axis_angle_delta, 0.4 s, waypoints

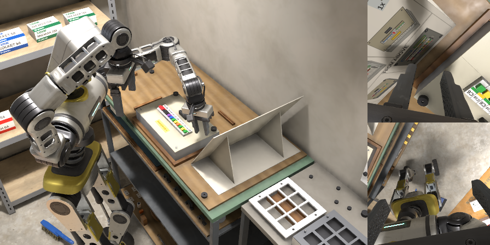R 297 -167 533, 0 0 -100, 0 -100 0, 110. L 468 139 164, 16 0 -99, -94 30 -16, 34. Base. Camera 664 -1083 1281, -16 74 -66, 98 19 -3

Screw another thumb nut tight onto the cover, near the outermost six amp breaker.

right position: 0.0 0.0 0.0
left position: -2.3 -8.9 2.6; rotation: -0.16 0.01 0.99 43.3
base: 0.0 0.0 0.0
